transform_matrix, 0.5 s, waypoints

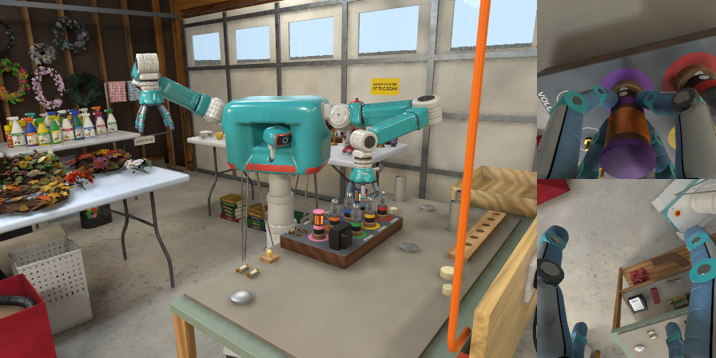R 438 -308 364, 0 0 -100, 0 100 0, 126, tips 0 -73 123, 72 0 123, 0 72 123, -72 0 123. L 294 401 95, 0 0 -100, -19 98 0, 28, tips 0 22 121, 20 0 123, 0 -20 123, -21 0 122. Base. Camera 1596 577 546, -90 -35 -27, -36 93 -4
right matrix: -1.000 0.003 0.000 0.438 0.003 1.000 -0.003 -0.308 0.000 -0.003 -1.000 0.364; gripper: 0.126; thumb: 0.000 -0.073 0.123; index: 0.072 0.000 0.123; middle: 0.000 0.072 0.123; ring: -0.072 0.000 0.123
left matrix: -0.982 -0.190 0.004 0.294 -0.190 0.982 0.004 0.401 -0.005 0.003 -1.000 0.095; gripper: 0.028; thumb: 0.000 0.022 0.121; index: 0.020 0.000 0.123; middle: 0.000 -0.020 0.123; ring: -0.021 0.000 0.122
base: 0.000 0.000 0.000

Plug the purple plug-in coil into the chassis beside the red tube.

right matrix: -1.000 0.003 -0.001 0.438 0.003 1.000 -0.004 -0.308 0.001 -0.004 -1.000 0.364
left matrix: -0.982 -0.190 0.004 0.294 -0.190 0.982 0.007 0.402 -0.005 0.006 -1.000 0.125; gripper: 0.066; thumb: 0.000 0.039 0.123; index: 0.040 0.000 0.123; middle: 0.000 -0.041 0.123; ring: -0.040 0.000 0.123
